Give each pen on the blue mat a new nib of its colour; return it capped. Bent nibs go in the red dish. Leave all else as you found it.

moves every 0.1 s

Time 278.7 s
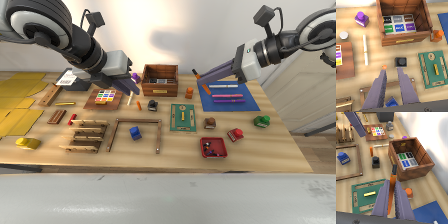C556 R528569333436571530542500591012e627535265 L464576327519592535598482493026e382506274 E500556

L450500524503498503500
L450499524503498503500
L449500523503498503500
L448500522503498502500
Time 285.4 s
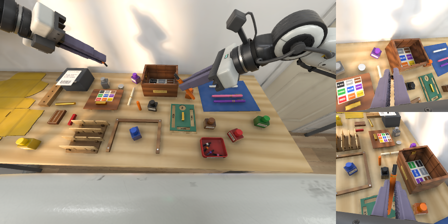C556 R511569327436571530542500591012e621534274 L442557349552574542585452480008e368518257 E500556

L553489488498506491500
L553489488498505492500e509491515
L554489488499505492500e511489516
L554488488499505492500
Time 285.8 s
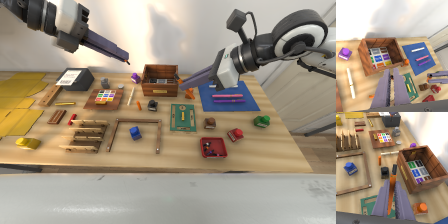C556 R511569327436571530542500591012e621534274 L466552344564568536577441475008e372514264 E500556

L553488488499505491500
L553490488499505491500
L551496487499504492500
L547501487499504494500e517493519
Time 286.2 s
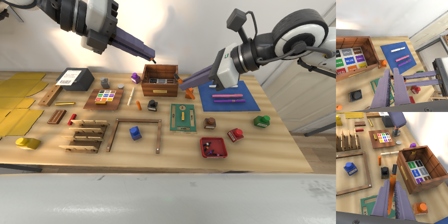C556 R511569327436571530542500591012e621534274 L489549338574560530567432471008e379512273 E500556

L535509489499503496500
L522514492
L510512495
L504506497
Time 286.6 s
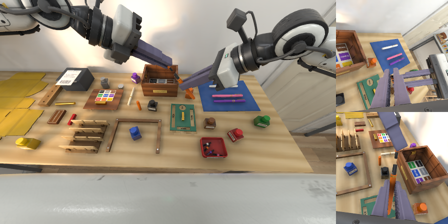C556 R511569327436570530542500591012e621534274 L500553335577558527564429470008e383510278 E500556

L502503499
L502502499
hold
L501501500
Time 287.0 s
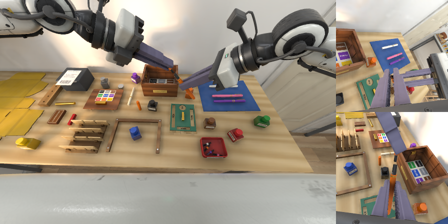C556 R511569327436570530542500591012e621534274 L501554334577558527564429470008e384510279 E500556

hold
hold
hold
L500500500501499502500
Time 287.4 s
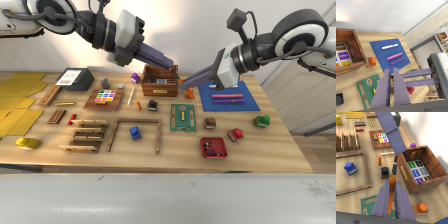C556 R511569327436570530542500591012e622534274 L501554334577558527564430470008e384510279 E500556

L501500500502499503500
L502501499
L502502499501500501500
L503503499
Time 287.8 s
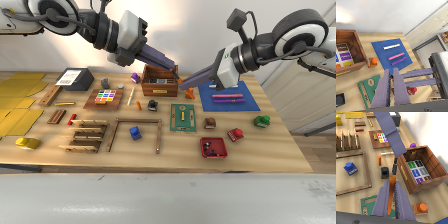C556 R511569327436570530542500591012e622534274 L502555334575560529566432469008e385507279 E500556

L503503499
L503503499
L503503499
hold
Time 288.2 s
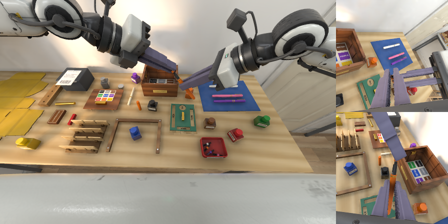C556 R511569327436570530542500591012e622534274 L503556334575560529566432469008e386507280 E500556

hold
hold
L502502499
L504505497
L506507497
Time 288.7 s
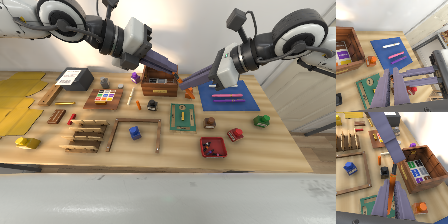C556 R512569327436571530542500591012e621534274 L504557333575560529566432469008e387506280 E500556

L506507497
L507508496
L507508495
L506507495
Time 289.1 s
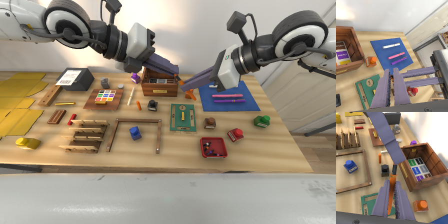C556 R513570326437572529543501590012e622534274 L505559333575559530567432469008e388505281 E500556

L505506496
L502502498
L499499499
L497496500
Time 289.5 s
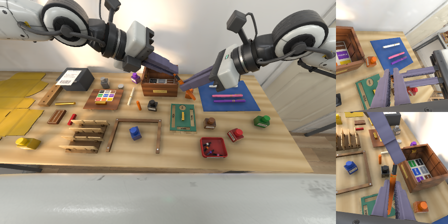C556 R512569327436571529542501591012e622534274 L505558333575559530566432469008e387506281 E500556

L495495501
L497496501
L498498501
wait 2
L499499501500500500521
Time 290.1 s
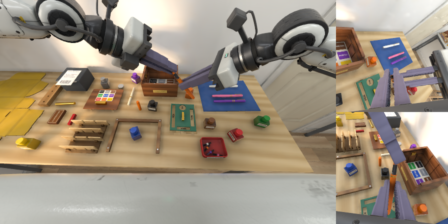C556 R511568327435570530542500591012e621534275 L504557333575560529566432469008e387507280 E500556

hold
hold
hold
hold
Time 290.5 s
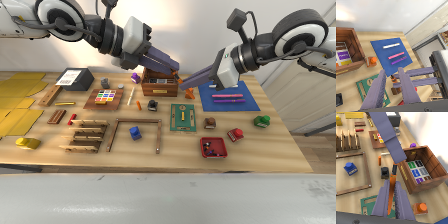C556 R511569327436570530542500591012e621534274 L504557333575560529566432469029e386507280 E500556

hold
L496497500
L490491500
L482485500499499501500
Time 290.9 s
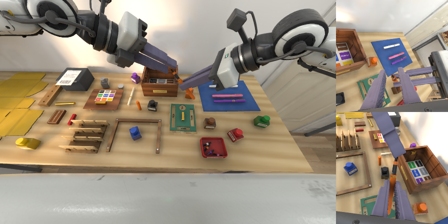C556 R511569327436570530542500591012e621534274 L501555333575560529566432469029e385507279 E500556

L475482500498497502500
L472492501493491505500
L471512501486482510500
L471527502481475514500e514468497
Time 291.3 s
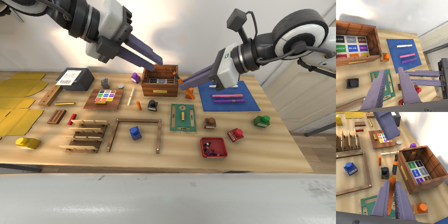C556 R511569327436571530542500591012e622534274 L488555333562572533577437493029e382504273 E500556

L471534501478471516500
L470535500478470517500
L470535499478470517500
L471534498477470517500
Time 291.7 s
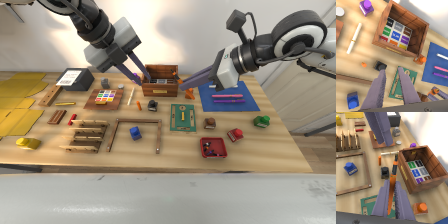C556 R511569327436571530542500591012e622534275 L475570333528593525581464547029e393492277 E500556

L471534496477470517500
L474535495480473516500
L479537496484478513500e526511523
L487536497489485508500e515519521
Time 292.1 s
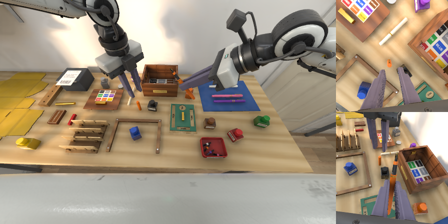C556 R511569327436571530542500591012e621534275 L465585331502600502561497579029e406492286 E500556

L494530499
L499519500500499501500
L500508500
L500502500
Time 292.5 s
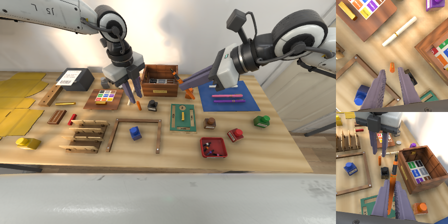C556 R511569327436570530542500591012e621534274 L464593331500600500558500581029e408496290 E500556

hold
hold
L501506500
L501513500e498511505
L501517500e496518507
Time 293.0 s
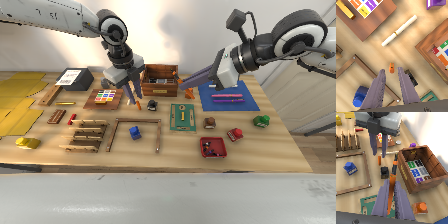C556 R511569327436570530542500591012e621534275 L464594331500600500558500581029e408498291 E500556

L500517500
L500516500
L500514500
L500508500
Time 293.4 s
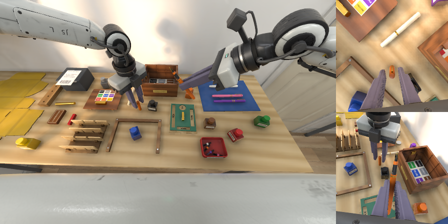C556 R511569327436570530542500591012e621534275 L464602331500600500559500581029e408503293 E500556

hold
L500500500
hold
L500500500500500500471
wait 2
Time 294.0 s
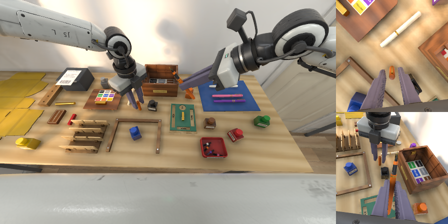C556 R511569327436570530542500591012e621534274 L465603331500600500559500581029e408503294 E500556

hold
hold
hold
L500499500
L500492500
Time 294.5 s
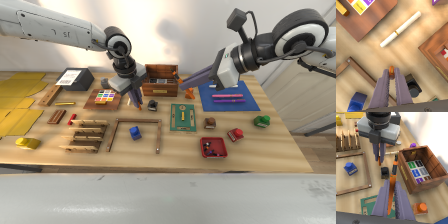C556 R511569327436570530542500591012e621534274 L465603331500600500559500581013e408503294 E500556

L500483500
L500473500
L500465500499500500500
L503455501497497498500
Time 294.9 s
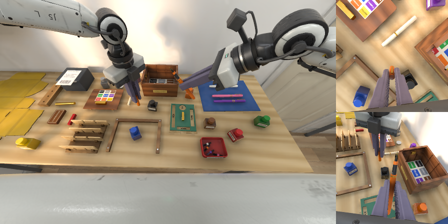C556 R511569327436570530542500591012e621534274 L464594331500600501559500581013e406499291 E500556

L508449502493492495500
L515447503488485490500
L521449504483478486500
L526452506480473484500
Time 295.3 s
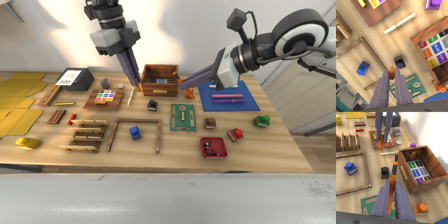C556 R511569327436570530542500591012e621534275 L469571332512599489544505589013e407496290 E500556

L530453507478471482500
L531453508477470481500
L531456509478471481500
L531471506482476484500
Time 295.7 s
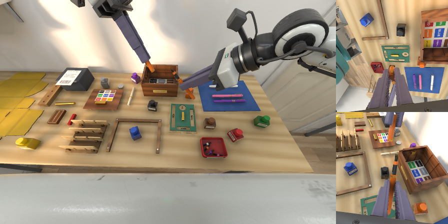C556 R511569327436571530542500591012e621534274 L483548336550581470504533594013e410500293 E500556

L531488501487482489500e496505501
L525504496492490494500e497503500
L518512494
L510511496
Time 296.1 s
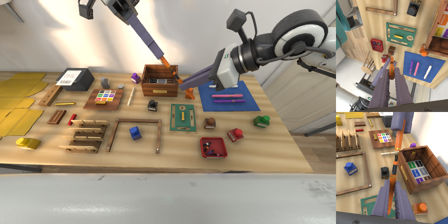C556 R511569327436570530542500591012e621534274 L494548335564571469493545589013e409502294 E500556

L505506498
L502504499
L502503499
hold
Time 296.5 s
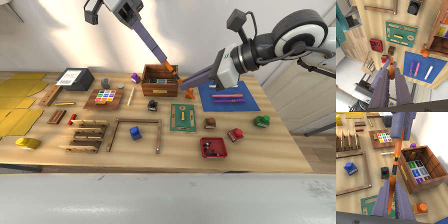C556 R511569327436570530542500591012e622534274 L496550334564571470493545589013e409502294 E500556

L501501499
hold
hold
hold
L501501500
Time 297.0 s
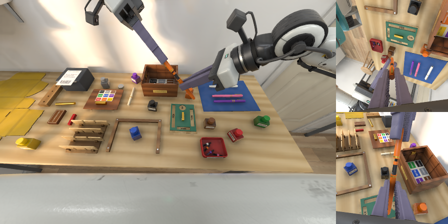C556 R511569327436570530542500591012e621534274 L496550334564571470493545589013e409502294 E500556

hold
L502502499
L502502499
L502503499
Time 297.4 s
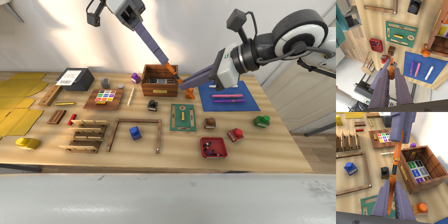C556 R511569327436570530542500591012e621534274 L497551334564571470493545589013e409503294 E500556

L503503499
L503504498
L503504498
hold
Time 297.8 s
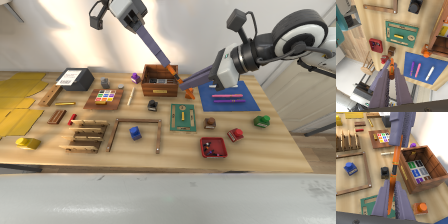C556 R511569327436570530542500591012e621534274 L498552333564571470493545589013e409503294 E500556

hold
hold
L504503498
L507507497
L508510496
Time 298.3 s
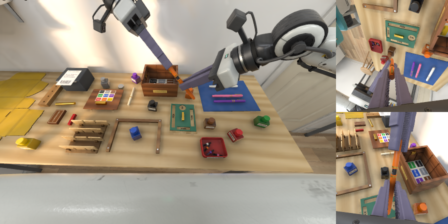C556 R511569327436570530542500591012e622534274 L500554333564571470493545589013e410503295 E500556

L507509496503502499500
L505505498515516493500
L504503498528531486500
L502502499534538484500
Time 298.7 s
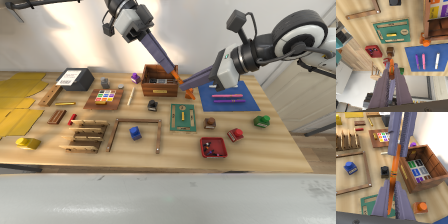C556 R512569327436571530542500591012e622534274 L502556332564571470526517595013e409507295 E500556

L501501500535539483500
L501501500535539483500
L500501500536539483500
L500501500536540483500
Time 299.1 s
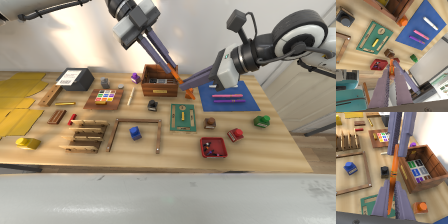C556 R512569327436571530542500591012e622534274 L502556332564571470571461559013e407513297 E500556

L501501499535540483500
L501501500535539483500
L501501499535539483500e500510502
L501501499536539483500
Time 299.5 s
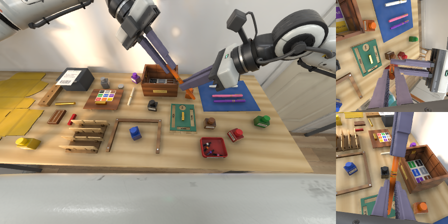C556 R512569327436571530543501590012e622534274 L502556332564571470570430484013e407519298 E500556

L501501499536540483500
L501501500535540484500
L501502500535539484500
L501502499535539483500
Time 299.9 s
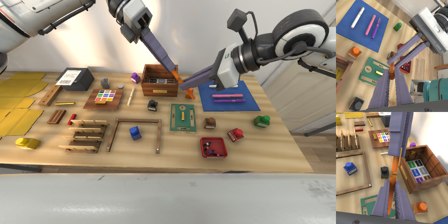C556 R512569327436571530543501590012e622534274 L502556332564571470531441426013e408525299 E500556

L500501499536540483500
L501501499536540484500
L501501500536539484500
L501502500535539484500
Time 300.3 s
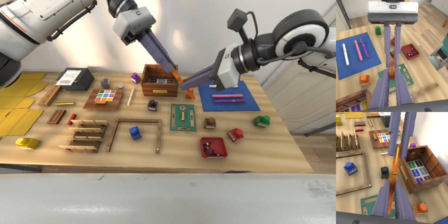C556 R512569327436570530542500591012e622534274 L502556332564571470461496408013e409530300 E500556

L501502500535539484500
L501501500536539484500e503508501
L501501499536540483500
L501501499536540483500
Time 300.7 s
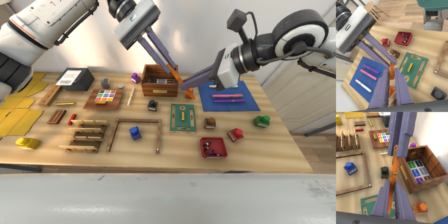C556 R512569327436571530542500591012e622534274 L502556332564571470425550456013e410534301 E500556

L501502499533537485500
L501501500521523491500
hold
hold
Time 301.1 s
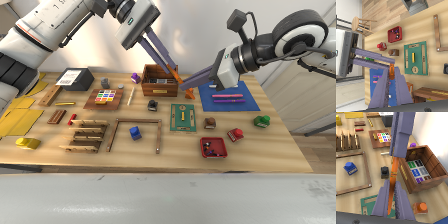C556 R512569327436571530542500591012e622534274 L502556332564571470424565492013e411537301 E500556

L501501499500500500500
L501501499500500500516
hold
hold
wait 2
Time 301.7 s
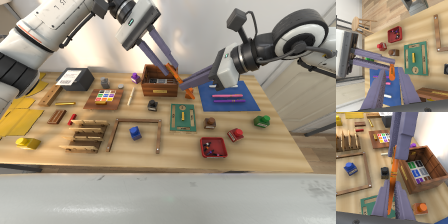C556 R511569327436570530542500591012e621534275 L502556331564571470424565492029e411537301 E500556

hold
L499500500498497501500
L499500500485484507500
L500500500472469513500
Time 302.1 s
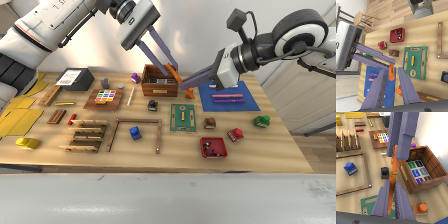C556 R511569327436570530542500591012e622534275 L502557331564571470423560478029e411537301 E500556

L500499501466462516500e495487499
L499500501465461517500
L499499501465461517500
L500500500465461516500
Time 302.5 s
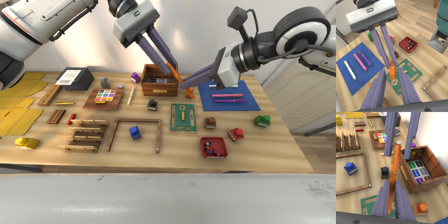C556 R511568327436570530542500591012e621534275 L502556332564571470445514418029e409531300 E500556

L500500499465461516500
L500500499465461516500
L500499500465461517500
L500500501465461517500
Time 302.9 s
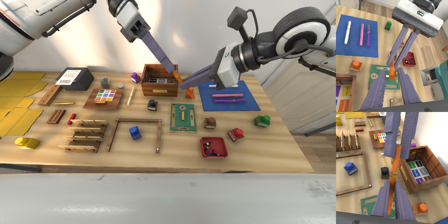C556 R511568327436570530542500591012e621534275 L502556331564571470511453412029e408527300 E500556

L500500501465461516500
L499500500465461516500e496486497
L500499500465461516500
L500500500465461517500
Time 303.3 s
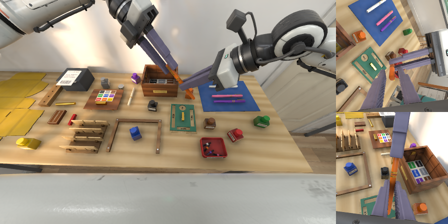C556 R511569327436571530542500591012e621534275 L502557332564571470563429469029e407522299 E500556

L500501500465461517500
L500499500465461517500
L500499500465461517500
L500500500465461516500
